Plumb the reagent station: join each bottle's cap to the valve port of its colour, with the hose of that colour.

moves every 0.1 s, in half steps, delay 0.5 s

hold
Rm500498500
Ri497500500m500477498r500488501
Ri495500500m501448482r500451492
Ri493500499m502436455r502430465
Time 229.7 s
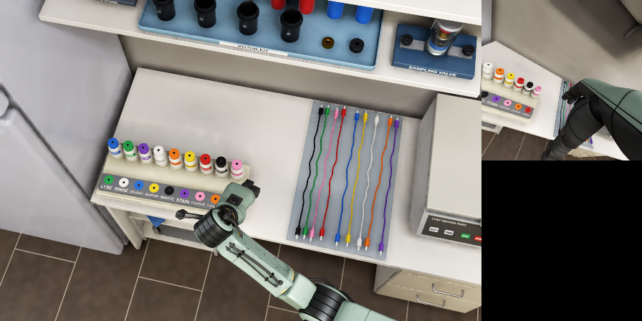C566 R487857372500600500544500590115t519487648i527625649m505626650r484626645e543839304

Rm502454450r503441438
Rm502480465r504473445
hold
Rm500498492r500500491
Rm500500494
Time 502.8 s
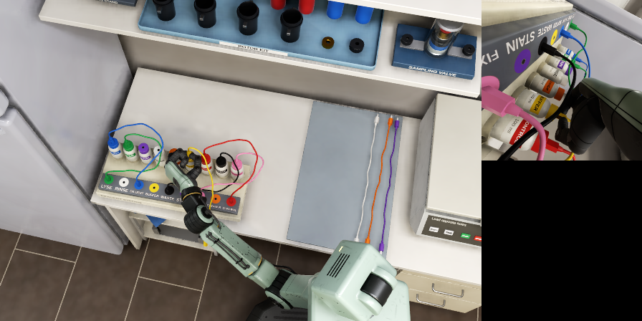C566 R450906440534521592407495535000t519543628i524569632m508554575r486552567e524923332

R500500502500500500500
hold
hold
R502502502
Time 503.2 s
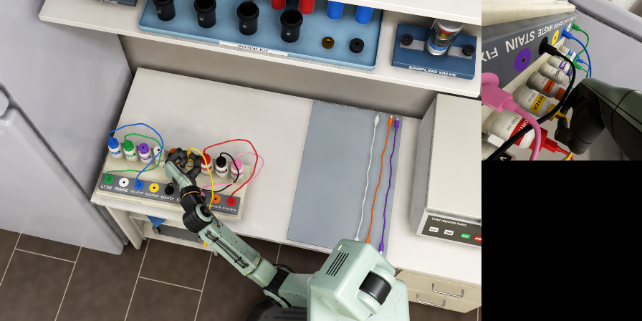C566 R450906440534521592406499535000t520543628i524568632m508554575r486552567e523923332

R500500500500500500500
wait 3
Rt503519489i504480487
R502504502500500498500t501506497i501494497
R504506503501500496500t500499500i499500500
Ri500501500
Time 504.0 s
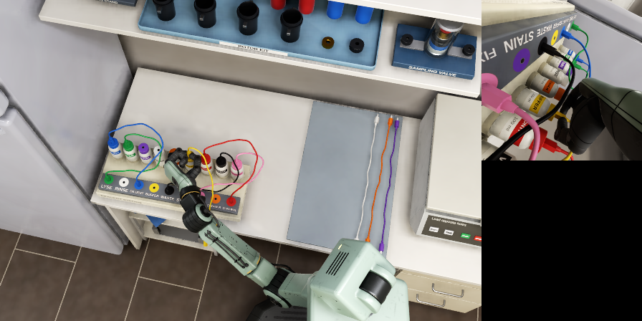C566 R450906440534521592406498535000t521543628i525568632m508554575r486552567e523923332

Rt500499500i500501500
Rt500499500i500501500
Rt501496500i500503500
R502502502t501492501i499508499m500499505r500498504
Rt502492500i499509498m500499507r500498506
Rt501497500i499505498m500500507r500499506
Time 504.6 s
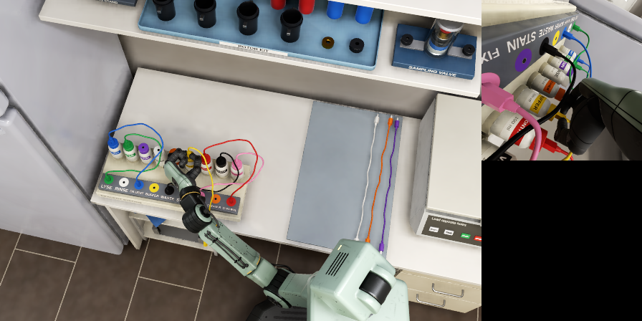C566 R450906440534520592406500535001t520542628i524570632m508554575r486552567e524923332

Rt501501500i500500499m500500507r500499507
Ri500498500m500500506r500499506
R498498498m500499505r500499505
R497496493
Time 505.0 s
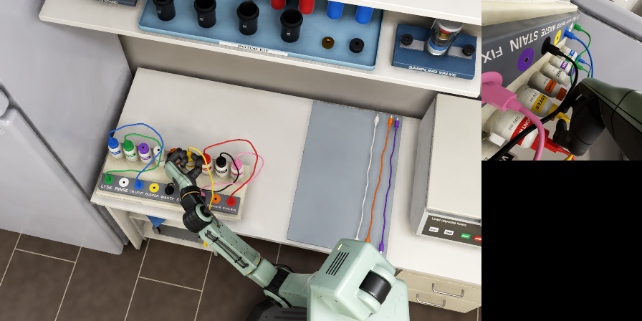C566 R450907441535520592406500535011t521535629i523577631m508553580r486550570e524923332

R496494487m500500502
R496492479
R494490470
R494492470r500500501
